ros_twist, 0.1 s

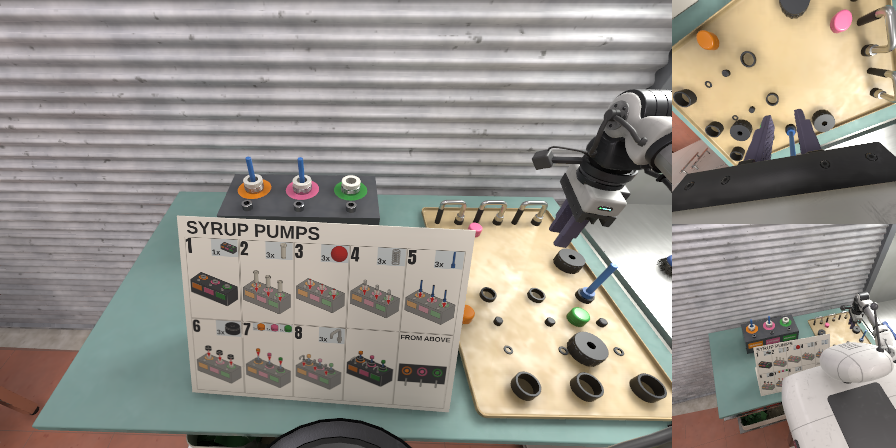R 662 -401 159, 0 0 -100, 97 -25 0, 28. Base. Camera 252 2 566, 72 2 -69, 2 -100 0

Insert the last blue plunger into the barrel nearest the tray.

twist: {linear: {x: -0.076, y: -0.213, z: -0.039}, angular: {x: 0.00, y: 0.00, z: 0.00}}
gripper: {position: 0.028}
cmd_vel: {linear: {x: 0.000, y: 0.000}, angular: {z: 0.00}}
